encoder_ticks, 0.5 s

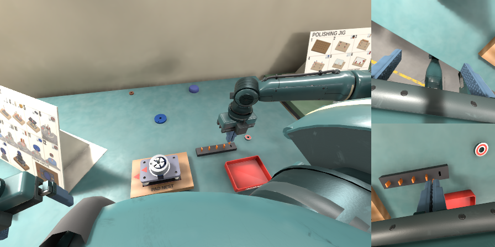R joints 75 86 -96 129 76 -75 62, 306 -350 73, 0 -1 -100, -29 -96 1, 2. L joints 102 58 -106 135 -90 81 -104, 318 200 154, -1 0 -100, 0 -100 0, 110. Torso joints 461. Base. Head -30 48. Camera 97 -40 527, 58 -33 -74, -50 -87 0
2903,3029,959,3517,2908,1190,2749,2,3206,2711,839,3582,1029,2975,861,110,461,0,0,2048,1707,2594

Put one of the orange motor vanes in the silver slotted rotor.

3025,2806,965,3565,2988,1077,2779,0,3207,2711,839,3582,1030,2975,861,110,460,0,0,2048,1707,2594
